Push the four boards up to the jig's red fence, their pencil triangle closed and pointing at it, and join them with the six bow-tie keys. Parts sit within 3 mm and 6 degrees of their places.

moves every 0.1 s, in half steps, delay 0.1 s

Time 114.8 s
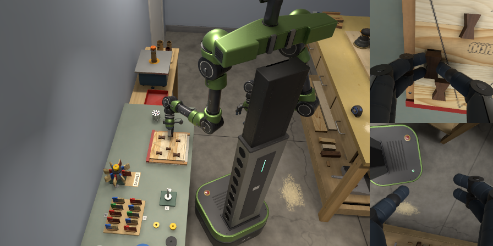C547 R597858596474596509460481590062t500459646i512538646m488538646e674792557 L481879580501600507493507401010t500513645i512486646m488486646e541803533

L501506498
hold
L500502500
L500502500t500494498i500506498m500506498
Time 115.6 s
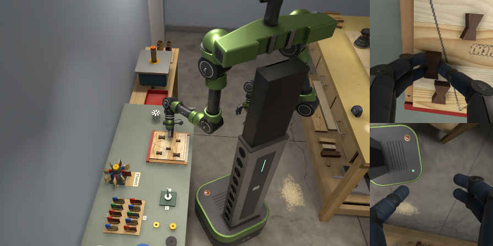C547 R597858596474596509460481590062t500459646i512538646m488538646e674792557 L481881579501600507493507401012t500515645i512486646m488486646e541803533

Li500497500m500497500
Lt500502500i500498500m500498500
Lt500502500i500499500
Lt500502500i500499500m500499500
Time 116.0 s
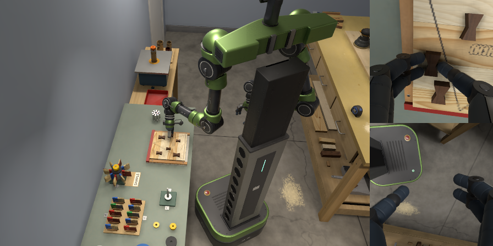C547 R597858596474596509460481590062t500459646i512538646m488538646e674792557 L481881579501600507493507401018t500518645i512482646m488483646e541803533

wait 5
L500500500
hold
hold
L491482496
L475466493t500505500i500495500m500495500
L436466484499500502500t500514500i500487500m500486500
L399484472497500503500t500519500i500481500m500481500
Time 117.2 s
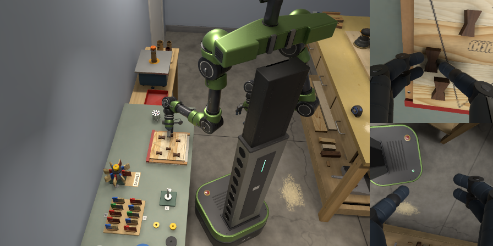C547 R597858596474596509460481590062t500459646i512538646m488538646e674792557 L480878579501600507493507401022t500520645i512481646m488481646e541803534

L372498466
L362504462495500502500t500509500i500490500
L360504463496500505500m500496500
L361504461496500505500
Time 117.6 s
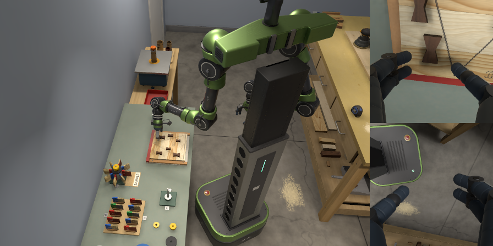C547 R597858596474596509460481590062t500459646i512538646m488538646e674792557 L460877574500600506493506400057t500538645i512464646m488464646e531803541

L362502462496500505500
L362502462496500505500
L362502462496500505500
L362502462496500505500
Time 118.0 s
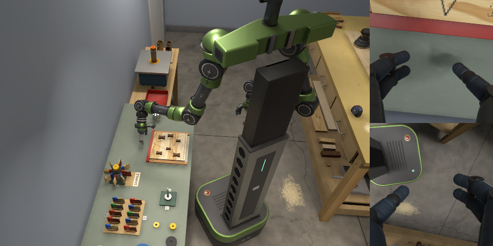C547 R597858596474596509460481590062t500459646i512538646m488538646e674792557 L435877567498600504493504400059t500539645i512462646m488462646e513799548

L368504464496500505500
L379506469
L407510475497500503500
L436514482
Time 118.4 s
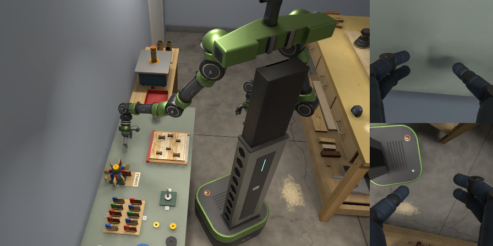C547 R597858596474596509460481590062t500459646i512538646m488538646e674792557 L411879561496600502493502400059t500539645i512462646m488462646e490788552

L468512488
hold
hold
hold
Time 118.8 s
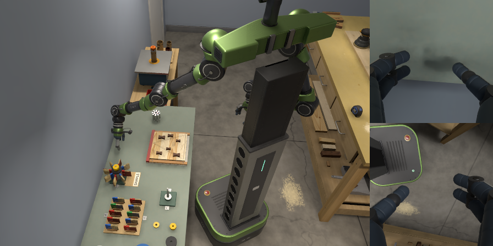C547 R597858596474596509460481590062t500459646i512538646m488538646e674792557 L402881559496600501493501400059t500539645i512462646m488462646e472773556

hold
hold
L503498499
hold
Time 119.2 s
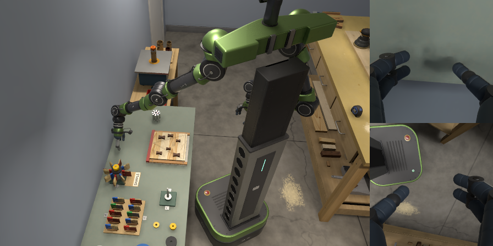C547 R597858596474596509460481590062t500459646i512538646m488538646e674792557 L403881559496600501493500400059t500539645i512462646m488462646e472772556

hold
hold
hold
hold
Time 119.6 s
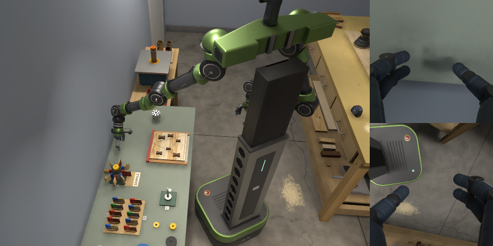C547 R597858596474596509460481590062t500459646i512538646m488538646e674792557 L402881559496600501493500400059t500539645i512462646m488462646e472772556

hold
hold
hold
hold
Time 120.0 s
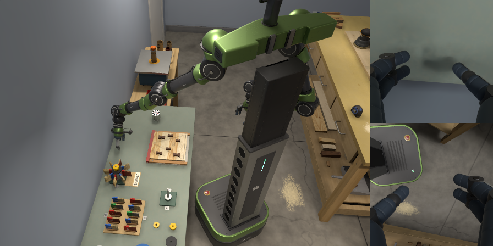C547 R597858596474596509460481590062t500459646i512538646m488538646e674792557 L403881559496600501493500400059t500539645i512462646m488462646e472772556

done
